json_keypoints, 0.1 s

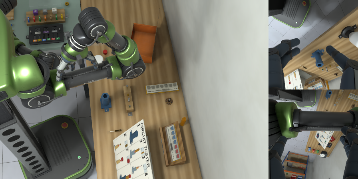R 240 -252 1603, -5 -3 -100, 100 3 -5, 123, tips 0 -71 146, 12 69 147, -12 69 147. L 259 61 1051, 12 -7 -99, 90 42 8, 58, tips 0 38 146, 12 -37 147, -12 -37 147. Camera 96 -885 2705, 24 38 -89, 89 -46 4
{"right": {"points": [246.4, -248.6, 1723.2, 168.9, -253.5, 1607.2, 311.2, -249.8, 1599.7], "thumb": [0.0, -70.7, 146.0], "index": [11.5, 69.0, 147.2], "middle": [-11.5, 69.0, 147.2]}, "left": {"points": [243.9, 68.6, 1170.1, 293.6, 77.2, 1054.5, 223.5, 44.3, 1048.0], "thumb": [0.0, 37.5, 145.7], "index": [11.5, -37.2, 146.6], "middle": [-11.5, -37.2, 146.6]}}

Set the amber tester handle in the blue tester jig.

{"right": {"points": [299.6, -269.7, 1695.7, 207.3, -300.5, 1602.2, 323.3, -282.3, 1563.4], "thumb": [0.0, -60.1, 145.5], "index": [11.5, 58.5, 146.6], "middle": [-11.5, 58.5, 146.6]}, "left": {"points": [244.5, 68.4, 1170.4, 294.2, 77.0, 1054.8, 224.1, 44.2, 1048.3], "thumb": [0.0, 37.8, 145.7], "index": [11.5, -37.5, 146.7], "middle": [-11.5, -37.5, 146.7]}}
